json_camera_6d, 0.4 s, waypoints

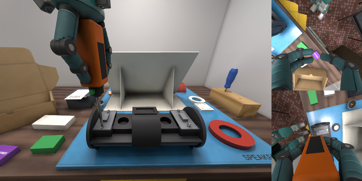R -85 -37 186, 1 92 39, 14 -38 91, 35, tips 0 -28 144, 12 23 146, -12 25 146. L -286 35 114, 0 92 40, -66 30 -69, 15, tips 0 17 129, 12 -15 131, -12 -15 131. Base. Head -9 23. Camera 1074, 0 -92 -39
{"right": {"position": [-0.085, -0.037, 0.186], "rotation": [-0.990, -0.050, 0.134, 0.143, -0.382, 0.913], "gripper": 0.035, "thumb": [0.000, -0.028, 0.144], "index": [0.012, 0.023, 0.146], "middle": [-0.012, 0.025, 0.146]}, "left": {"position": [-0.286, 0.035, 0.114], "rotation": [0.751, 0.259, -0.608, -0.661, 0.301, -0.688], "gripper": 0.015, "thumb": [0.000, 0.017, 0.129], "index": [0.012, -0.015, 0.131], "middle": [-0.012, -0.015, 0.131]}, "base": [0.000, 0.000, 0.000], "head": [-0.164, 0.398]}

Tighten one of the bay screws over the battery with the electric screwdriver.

{"right": {"position": [-0.085, -0.038, 0.186], "rotation": [-0.990, -0.050, 0.134, 0.143, -0.382, 0.913], "gripper": 0.021, "thumb": [0.000, 0.003, 0.131], "index": [0.012, -0.002, 0.135], "middle": [-0.012, -0.002, 0.136]}, "left": {"position": [-0.286, 0.035, 0.114], "rotation": [0.751, 0.259, -0.608, -0.661, 0.301, -0.688], "gripper": 0.015, "thumb": [0.000, 0.017, 0.129], "index": [0.012, -0.015, 0.131], "middle": [-0.012, -0.015, 0.131]}, "base": [0.000, 0.000, 0.000], "head": [-0.164, 0.398]}
